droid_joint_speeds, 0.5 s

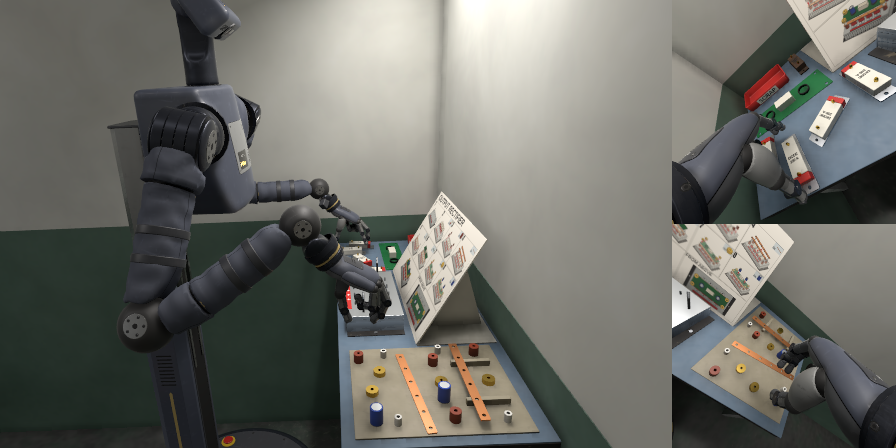R joints -14 27 7 138 26 -85 11, 385 -279 1030, 0 0 -100, 100 9 0, 33, tips 15 23 125, 24 71 125, 6 70 125, -10 40 66, -21 39 59. L joints -27 32 23 107 44 -53 -10, 370 458 899, 0 0 -100, -100 -2 0, 96, tips 15 9 124, 23 -102 125, 6 -103 125, -10 -40 66, -21 -39 59. Torso joints 868. Base. Camera 369 -1039 1475, -3 95 -32, 100 2 -4

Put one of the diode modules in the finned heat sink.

[0.00, 0.00, 0.00, 0.00, 0.00, 0.00, 0.00, 0.65, 0.000, 0.000, 0.000, 0.000, 0.000, 0.000, 0.000, 0.000, 0.000, 0.000, 0.000, 0.000, 0.000, 0.000, 0.000, 0.03, -0.03, -0.07, -0.14, 0.00, 0.12, -0.07, 0.12, 0.000, -0.011, 0.000, 0.000, 0.007, 0.000, 0.000, 0.018, 0.000, 0.000, 0.000, 0.000, 0.000, 0.000, 0.000, 0.000, 0.000, 0.000, 0.000]
